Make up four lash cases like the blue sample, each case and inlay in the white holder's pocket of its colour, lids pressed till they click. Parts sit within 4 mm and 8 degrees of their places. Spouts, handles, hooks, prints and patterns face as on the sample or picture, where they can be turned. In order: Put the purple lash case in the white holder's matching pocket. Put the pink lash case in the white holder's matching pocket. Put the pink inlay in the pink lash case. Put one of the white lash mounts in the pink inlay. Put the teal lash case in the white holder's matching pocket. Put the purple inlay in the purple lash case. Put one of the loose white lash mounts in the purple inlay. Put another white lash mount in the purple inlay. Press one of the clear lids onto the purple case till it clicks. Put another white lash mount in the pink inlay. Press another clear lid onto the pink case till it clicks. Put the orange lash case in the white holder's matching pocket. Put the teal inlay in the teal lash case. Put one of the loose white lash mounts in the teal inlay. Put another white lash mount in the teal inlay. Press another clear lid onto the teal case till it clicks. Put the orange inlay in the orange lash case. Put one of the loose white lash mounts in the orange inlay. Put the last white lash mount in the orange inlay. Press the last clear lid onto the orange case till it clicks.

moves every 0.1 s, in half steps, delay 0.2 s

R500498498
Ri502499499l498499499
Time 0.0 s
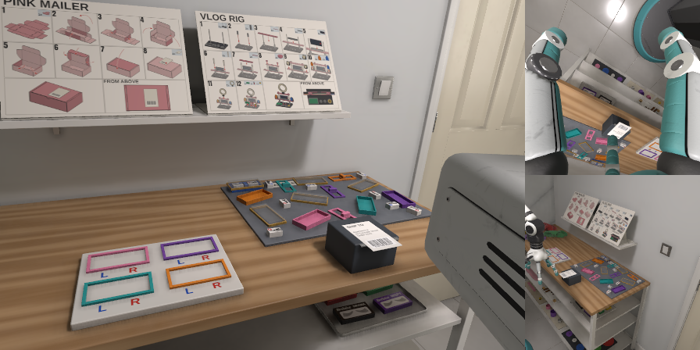C520 R652532370500600500400500499158t500410647i585472647m553573647r447573647l415472647e605405306

Ri510497495l490497495
Ri519494489l481494489
Ri518494489l482494489
Ri516495489l484495489
Ri512496491l488496491
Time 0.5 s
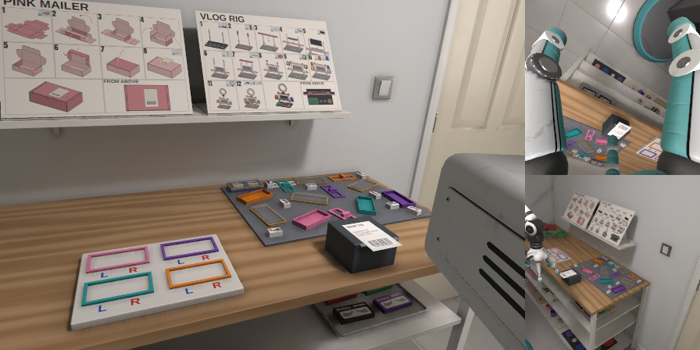C520 R652532370500600500400500499158t500410647i598468640m553573647r447573647l402468640e605405306

hold
hold
hold
B502499502
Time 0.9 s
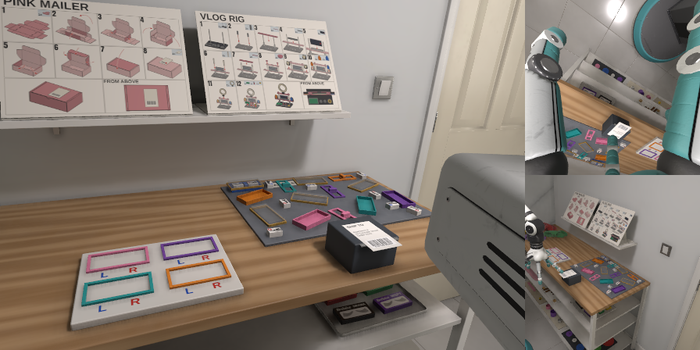C520 R652532370500600500400500499158t500410647i613463629m553573647r447573647l387463629e605405306

B509498508
B518495516
B527493523
B534491529
B540489535
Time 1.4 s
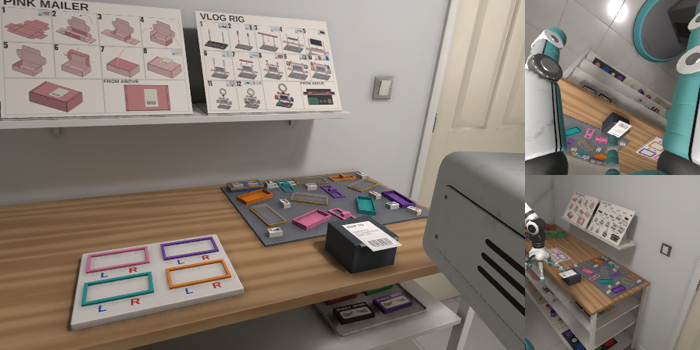C520 R650532374500600500400500497158t500410647i613463629m553573647r447573647l387463629e605405310

B545488540
B549488543
B550488545
B550488545
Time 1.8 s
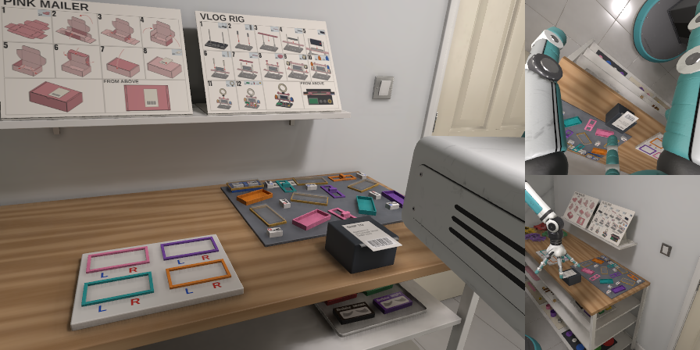C520 R643532397500600500401500487158t500410647i613463629m553573647r447573647l387463629e604405328

B549488543
B546488540
B540489536
B534491531
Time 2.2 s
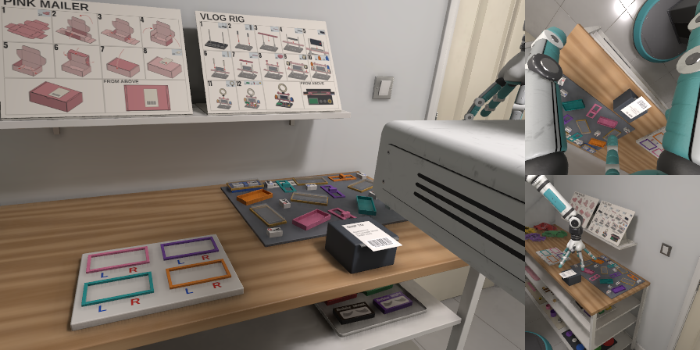C520 R629532426500600500404500474158t500410647i613463629m553573647r447573647l387463629e600405352

B527493524
B519495517
B510497509
hold
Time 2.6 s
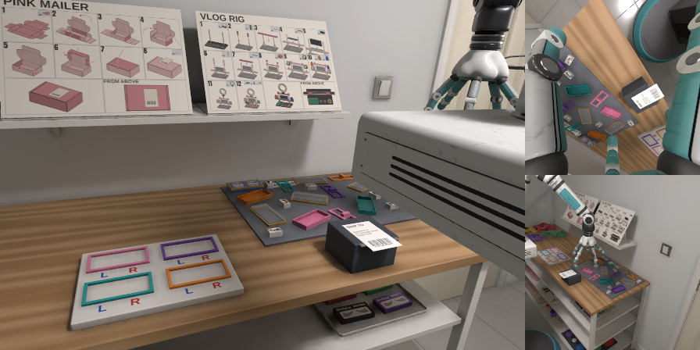C520 R617532445500600500406500465158t500410647i613463629m553573647r447573647l387463629e595405368

hold
hold
hold
hold
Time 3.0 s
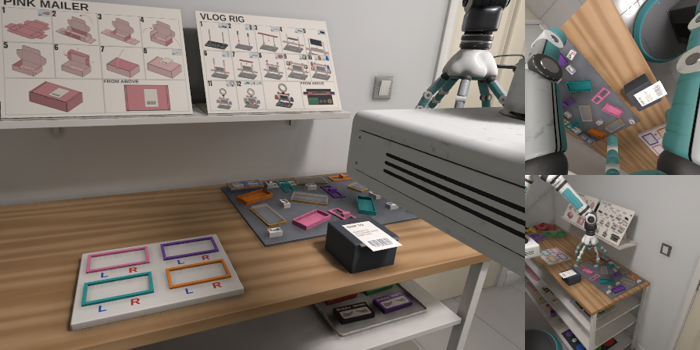C520 R615532447500600500407500463158t500410647i613463629m553573647r447573647l387463629e594405371

hold
hold
hold
hold
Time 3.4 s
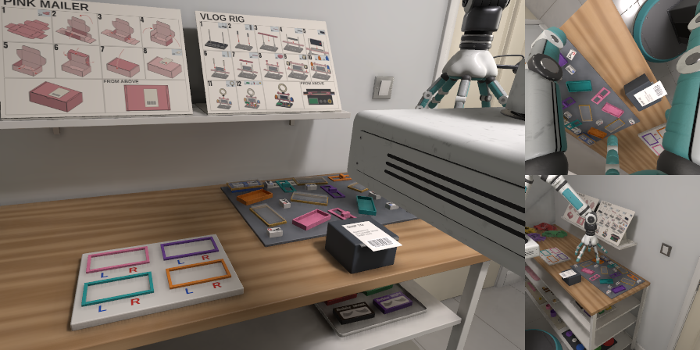C520 R615532447500600500407500463158t500410647i613463629m553573647r447573647l387463629e594405371

R502504498
R500514498e500516500
R500526498e500530498
R500536498e500540498
R502544498e500542502
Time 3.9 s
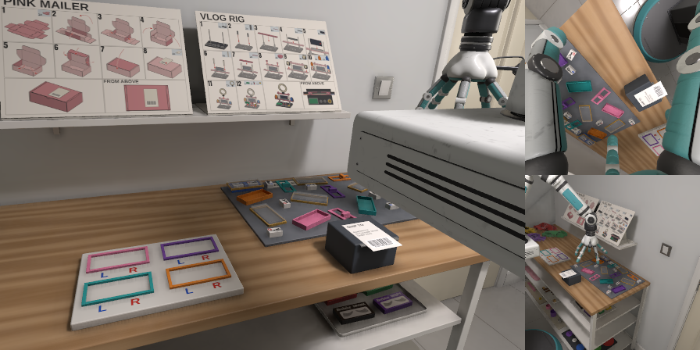C520 R615534447500600500407500463158t500410647i613463629m553573647r447573647l387463629e594407371

R502552498e501544506
R502548498e501544506
R500542498e500542502
R500536498e500540498
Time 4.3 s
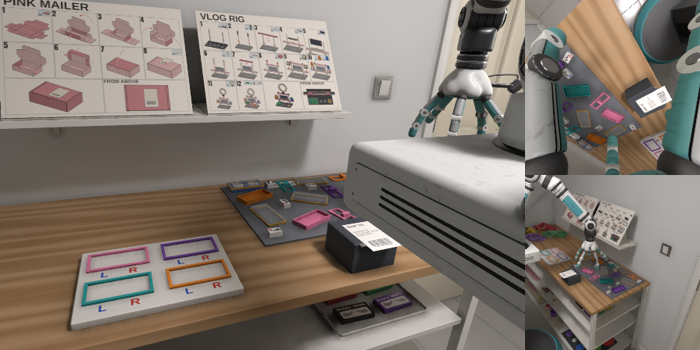C520 R615544447500600500407500463158t500410647i613463629m553573647r447573647l387463629e594416372

R500538498e500540498
R502540498e500542500
R502542498e500542502
R502538498e500540500
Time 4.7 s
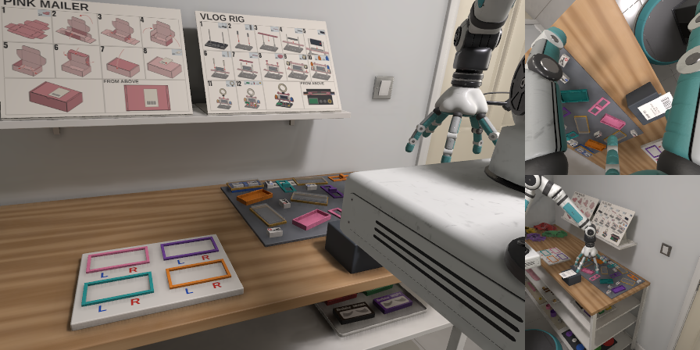C520 R615553447500600500407500463158t500410647i613463629m553573647r447573647l387463629e594425372

R500536498e500540498
R500536498e500542498
R500542498e500542500
R502540498e500542502
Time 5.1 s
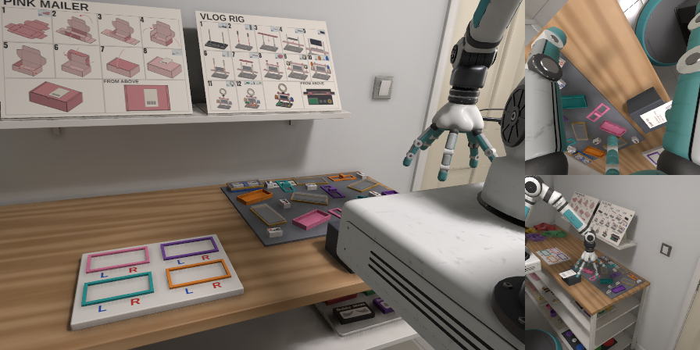C520 R615562447500600500407500463158t500410647i613463629m553573647r447573647l387463629e594433372

R502538498e500540500
R502536500e500540498
R500540498e500542500
R500540498e500542500
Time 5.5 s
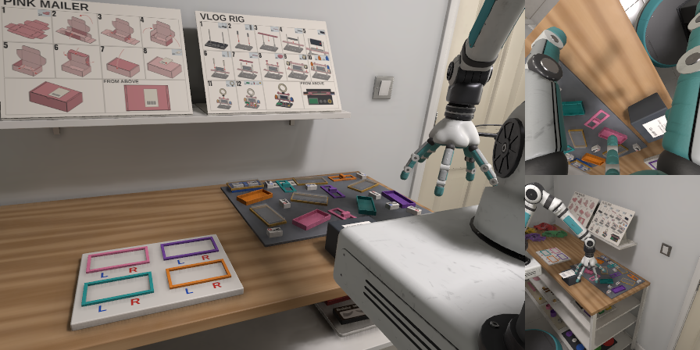C520 R615571447500600500407500463158t500410647i613463629m553573647r447573647l387463629e594442372

R500534498e499540496
R502524500e498536492
R502514498e499522494
hold
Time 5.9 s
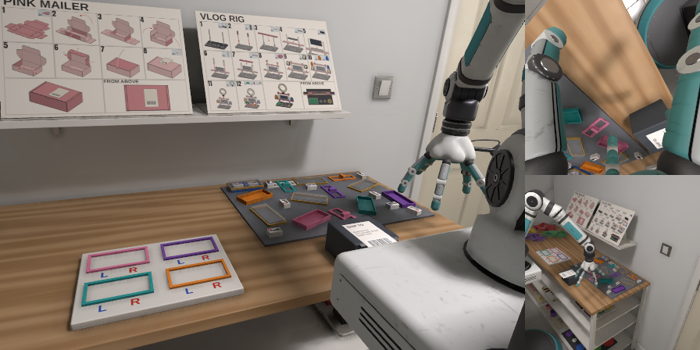C520 R615579447500600500407500463158t500410647i613463629m553573647r447573647l387463629e594451372

hold
R500482500t500501500m499499500r501499500
R501470504t500505500m497496500r503496500
R501484535t500508500m495494500r505494500
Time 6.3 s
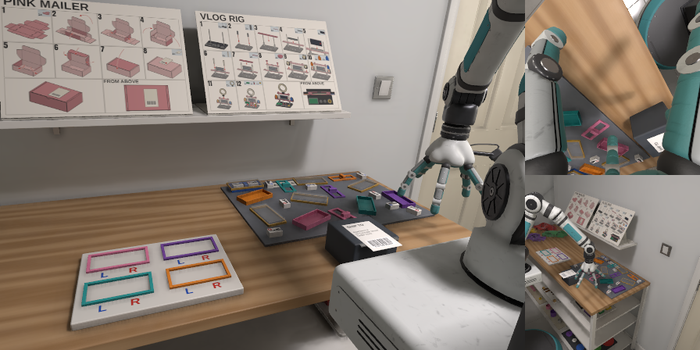C520 R615581447500600500407500463158t500410647i613463629m553573647r447573647l387463629e594454371

R501508571500502500500t500510500m494492500r506492500
R501526600500504500500t500510500m494492500r506492500
R500530613500504500500t500508500m494491500r506491500
R500530615500504500500t500506500m494491500r506491500
